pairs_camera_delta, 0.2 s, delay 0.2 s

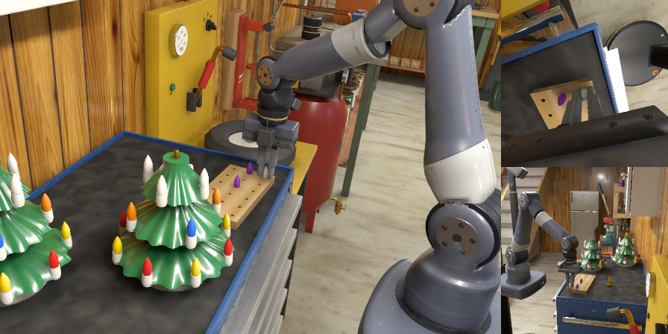R 34 8 1063, -9 89 45, 94 22 -25, 12. Base. Camera 529, 9 -88 -46

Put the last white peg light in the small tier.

position x=-6 y=-42 z=-46 rotation rx=+0.1 ry=+0.0 rz=+0.1 grip=-5 | base forward=+0 left=+0 turn_left=+0.0
